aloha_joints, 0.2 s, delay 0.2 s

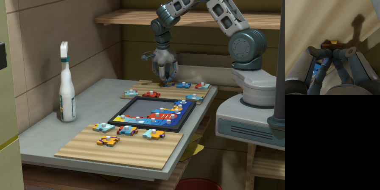R joints 47 -44 33 99 20 41 58, 595 -240 41, 7 -26 -96, 24 -93 27, 8, tips 0 -15 158, 14 0 158, 0 12 158, -15 0 158. Torso joints 550. Base. Camera -466 1528 614, 53 -79 -30, -83 -55 -2
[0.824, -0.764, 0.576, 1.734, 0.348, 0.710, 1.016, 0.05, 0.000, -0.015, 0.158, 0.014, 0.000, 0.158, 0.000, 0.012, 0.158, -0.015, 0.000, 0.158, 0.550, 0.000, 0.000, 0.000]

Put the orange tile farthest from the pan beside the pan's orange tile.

[0.823, -0.762, 0.569, 1.739, 0.318, 0.725, 1.034, 0.00, 0.000, -0.008, 0.155, 0.005, 0.000, 0.154, 0.000, 0.007, 0.154, -0.006, 0.000, 0.154, 0.550, 0.000, 0.000, 0.000]
